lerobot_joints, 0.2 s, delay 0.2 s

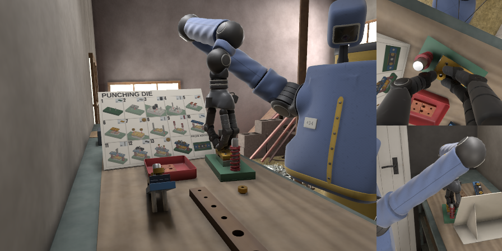R joints 134 30 -110 127 -69 32 88, 563 -70 90, 0 1 -100, -15 99 1, 9, tips 0 -16 175, 15 16 177, -15 15 177. Torso joints 457. Camera 1019 638 281, -43 -89 -15, -90 44 -3
{"j1.pos": 134.3, "j2.pos": 29.6, "j3.pos": -110.3, "j4.pos": 127.1, "j5.pos": -68.7, "j6.pos": 31.6, "j7.pos": 88.1, "grip.pos": 6, "thumb_x.pos": 0.0, "thumb_y.pos": -16.1, "thumb_z.pos": 175.3, "index_x.pos": 15.2, "index_y.pos": 16.4, "index_z.pos": 177.0, "middle_x.pos": -15.2, "middle_y.pos": 14.7, "middle_z.pos": 176.6, "t1.pos": 456.8}

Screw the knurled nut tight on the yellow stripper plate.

{"j1.pos": 134.5, "j2.pos": 29.6, "j3.pos": -110.0, "j4.pos": 127.0, "j5.pos": -68.8, "j6.pos": 32.0, "j7.pos": 88.1, "grip.pos": 10, "thumb_x.pos": 0.0, "thumb_y.pos": -19.6, "thumb_z.pos": 175.8, "index_x.pos": 15.2, "index_y.pos": 20.5, "index_z.pos": 177.1, "middle_x.pos": -15.2, "middle_y.pos": 17.9, "middle_z.pos": 176.8, "t1.pos": 457.2}
